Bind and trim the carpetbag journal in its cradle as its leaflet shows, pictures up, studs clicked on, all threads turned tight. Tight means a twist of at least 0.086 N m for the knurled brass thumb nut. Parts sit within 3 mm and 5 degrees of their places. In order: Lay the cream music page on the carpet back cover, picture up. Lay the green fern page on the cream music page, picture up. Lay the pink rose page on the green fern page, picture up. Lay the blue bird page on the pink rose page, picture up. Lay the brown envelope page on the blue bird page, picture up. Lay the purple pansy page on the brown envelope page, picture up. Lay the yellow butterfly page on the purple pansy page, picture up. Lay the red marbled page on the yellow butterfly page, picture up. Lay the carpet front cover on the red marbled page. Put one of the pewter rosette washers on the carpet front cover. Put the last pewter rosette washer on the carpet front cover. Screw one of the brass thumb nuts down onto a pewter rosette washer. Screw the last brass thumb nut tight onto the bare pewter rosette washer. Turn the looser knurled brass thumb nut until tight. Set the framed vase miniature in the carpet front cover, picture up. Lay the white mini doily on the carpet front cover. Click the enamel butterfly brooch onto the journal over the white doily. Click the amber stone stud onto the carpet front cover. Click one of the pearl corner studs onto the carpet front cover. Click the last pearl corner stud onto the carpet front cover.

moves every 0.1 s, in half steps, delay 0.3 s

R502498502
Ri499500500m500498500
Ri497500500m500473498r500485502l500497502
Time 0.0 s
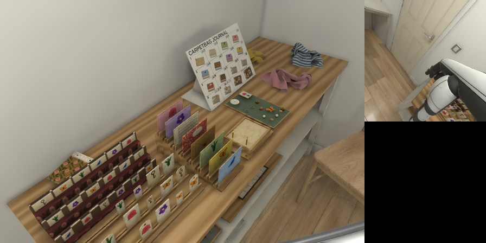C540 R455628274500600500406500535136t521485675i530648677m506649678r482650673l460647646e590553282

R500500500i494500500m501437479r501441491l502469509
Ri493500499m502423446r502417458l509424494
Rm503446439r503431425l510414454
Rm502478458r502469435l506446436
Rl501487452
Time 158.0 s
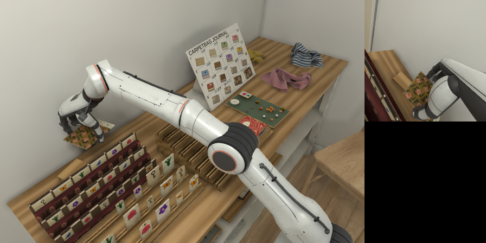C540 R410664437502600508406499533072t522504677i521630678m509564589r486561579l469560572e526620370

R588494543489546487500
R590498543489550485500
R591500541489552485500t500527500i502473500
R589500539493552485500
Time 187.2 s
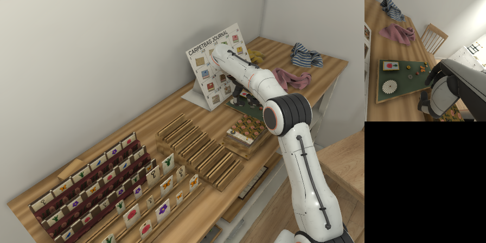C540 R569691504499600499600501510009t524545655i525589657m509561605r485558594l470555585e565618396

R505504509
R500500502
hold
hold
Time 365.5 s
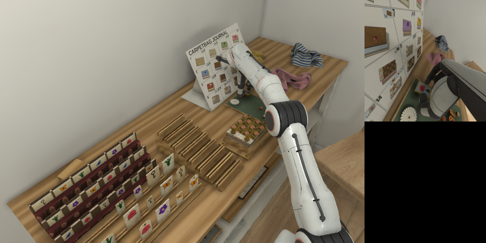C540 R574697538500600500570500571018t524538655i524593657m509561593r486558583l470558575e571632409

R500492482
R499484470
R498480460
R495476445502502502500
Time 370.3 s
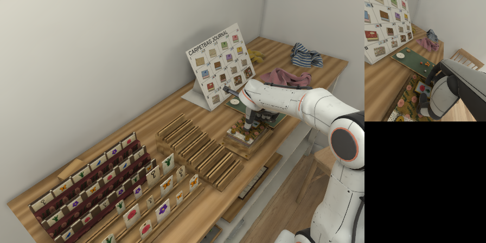C540 R568690472492599512568497573019t524538655i525593657m509564589r486560580l469560572e581590344

R500502498
hold
R502502498
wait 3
R500504498
hold
hold
Rt500502500i500498499
Rt500500501i500499500
Rt500499500i500501500
Rt500498500i500502500
Rt500497499i500503500
Rt500497500i500503500
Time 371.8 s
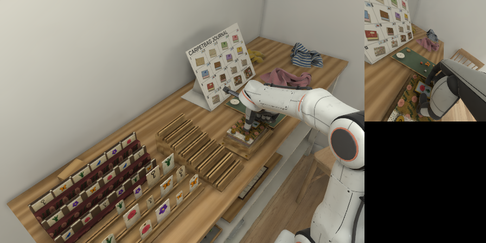C540 R568691472492599512568497573019t524538655i524593657m509564589r486560580l469560572e581590344

Rt499494501i499506500m500498506r500500504l501497503
Rm500497510r500498505l500498504
Rt499495501i499503500m500497511r500496506l501497508
Rm500500509r500498508l500499505
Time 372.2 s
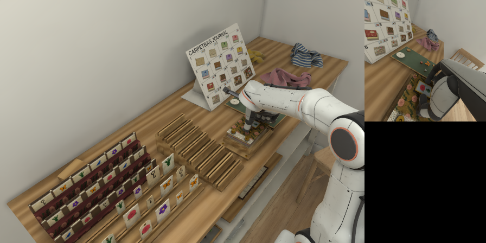C540 R568691471492599512568497573024t524535654i524596657m509564589r486560580l469560572e580590344

Rm500501506
Rm500501504r500501505l501500502
R500498500t499498501r500500503l501500502
R500496500r500500503l501500502
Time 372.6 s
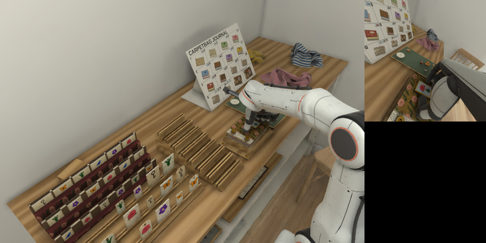C540 R568691471492599511568497573028t523531654i523600657m509561602r486557589l469556580e580590344

R500490502l500500502
R498480504l500500502
R494472516t500503500
R491468531498502500500t501503499l501499501
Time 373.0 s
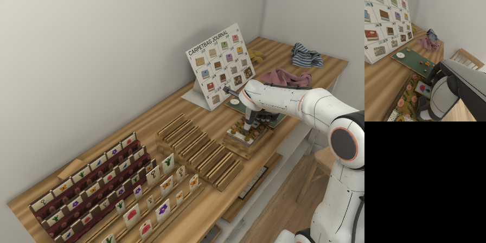C540 R568691471492599511568497573030t523530655i523600657m509562605r486557593l469556582e580590344

R487472549496506498500l501499501
R481482569494506497500
R478496582492506497500
R475508588492506497500
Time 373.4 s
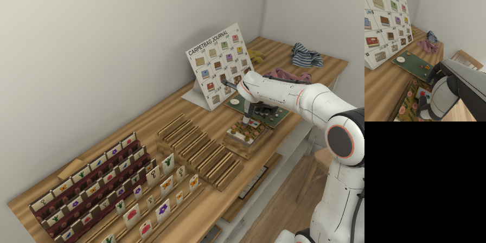C540 R567685476493599511569498572028t523532655i523600657m509562605r486557594l470556584e580590346

R475518588494506495500
R478526586496506496500
R480530582496506496500
R480530578498506496500
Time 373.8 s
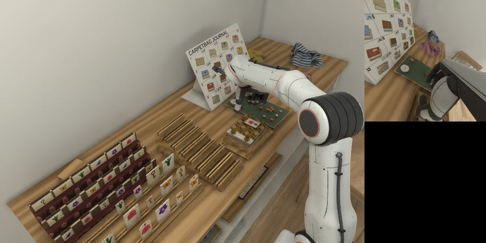C540 R562685494495600504573501569027t523533654i523600657m509562605r486557594l470555585e574596365

R481528571498504498500
R484524559500502498500
R490516543502502498500
R493510529
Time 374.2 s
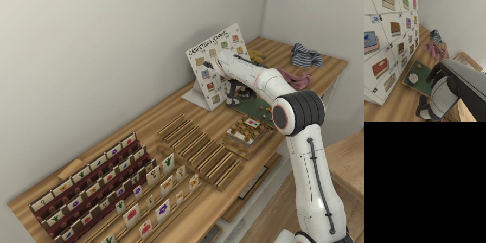C540 R558692512499600500576501565027t523533654i523600657m509562605r486557594l470555585e567608387

R496504516
hold
hold
hold
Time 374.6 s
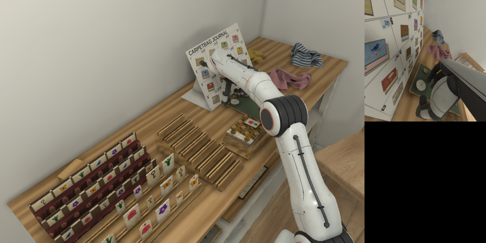C540 R556696521500600499577501564027t523533654i523600657m509562605r486557594l470555585e563619397

hold
hold
hold
hold
hold
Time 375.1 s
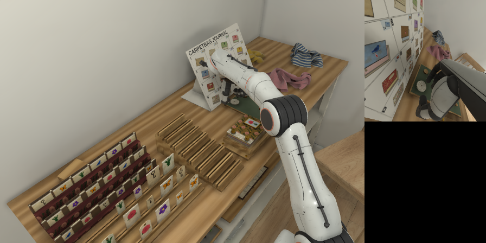C540 R555696522500600500577500564027t523533654i523600657m509562605r486557594l470555585e563619398

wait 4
R504502502
R509508507
R515516513
R517518516
R513518511
R506516505
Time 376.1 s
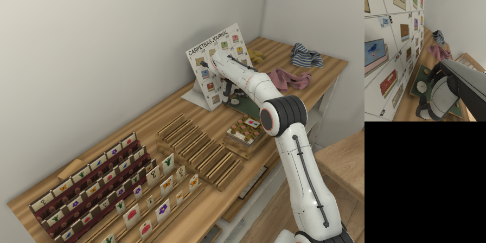C540 R557697523500600500577500564027t523533654i523600657m509562605r486557594l470555585e564620398

R502510500
R500506498
R500502496
hold
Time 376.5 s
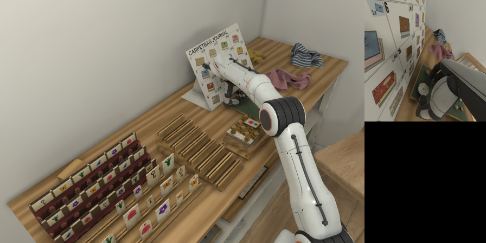C540 R559702525499600500577501564027t523533654i523600657m509562605r486557594l470555585e564623401

hold
hold
Rt500505500i500497500
Rt501507500i501495500
Ri501495500
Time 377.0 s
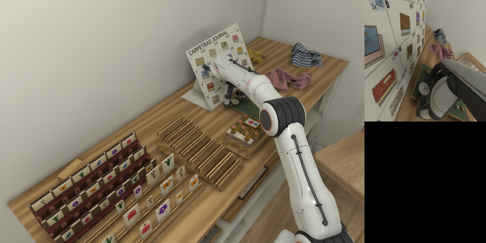C540 R559702525500600500577500564027t523533654i523600657m509562605r486557594l470555585e564623401

Ri501495500
Rt500502500i500495500
Rt500499499i500498499r500500499
Rt500501498i500497498m500500496r500500496l500501497
